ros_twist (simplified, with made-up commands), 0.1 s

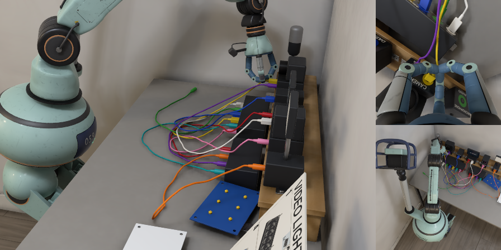R 553 203 109, 25 -17 -95, -4 98 -18, 0, tips 0 -5 133, 7 4 133, -4 6 132. Base. Camera 603 -1222 652, -18 88 -45, 98 22 3

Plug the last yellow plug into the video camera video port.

twist: {linear: {x: -0.025, y: -0.001, z: 0.002}, angular: {x: 0.00, y: 0.00, z: 0.00}}
gripper: {position: 0.000}
thumb: {thumb_x: 0.000, thumb_y: -0.156, thumb_z: 0.100}
index: {index_x: 0.170, index_y: 0.099, index_z: 0.151}
middle: {middle_x: -0.170, middle_y: 0.099, middle_z: 0.150}
cmd_vel: {linear: {x: 0.000, y: 0.000}, angular: {z: 0.00}}
